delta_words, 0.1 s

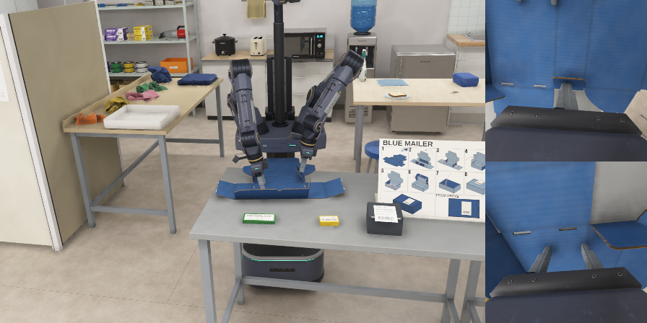R 49 896 1845, 22 98 -1, 6 0 100, 60. L 230 857 1906, -20 98 2, 7 0 100, 0. Base. Camera 912, -2 39 92, 100 5 0

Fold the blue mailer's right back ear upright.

R right 1 down 9 tipaway 0 open 1 L left 19 down 25 tipaway 0 open 1 B500500500
